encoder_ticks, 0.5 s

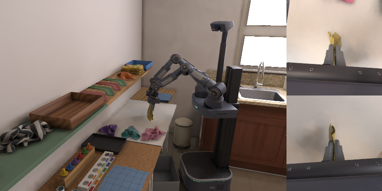R joints -9 56 -16 81 -11 39 -82, 580 -199 886, 10 0 -100, -100 0 -10, 3. L joints -47 81 -53 68 41 52 -90, 581 -10 887, 10 0 -99, 99 0 10, 3. Torso joints 592. Base. Camera 808 1821 1670, -7 -94 -33, -100 7 1
1946,2687,1867,2969,1922,2486,1116,3,1518,2968,1449,2825,2519,2641,1029,3,592,0,0,2048

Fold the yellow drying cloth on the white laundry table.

1922,2692,1820,3156,1895,2209,1162,5,1459,2962,1517,3018,2589,2391,958,5,592,0,0,2048
